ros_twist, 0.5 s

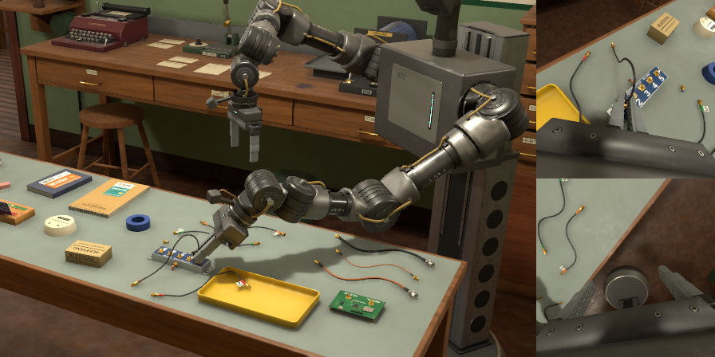R 576 -124 152, 0 0 -100, 0 -100 0, 110. L 818 163 39, 65 -22 -72, -30 -95 2, 7. Camera 1331 1506 849, -42 -82 -40, -90 45 2

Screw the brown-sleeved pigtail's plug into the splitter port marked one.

right_twist: {linear: {x: 0.001, y: 0.002, z: 0.000}, angular: {x: 0.00, y: 0.00, z: 0.00}}
right_gripper: {position: 0.110}
left_twist: {linear: {x: 0.001, y: 0.001, z: 0.001}, angular: {x: 0.00, y: 0.01, z: 0.48}}
left_gripper: {position: 0.022}
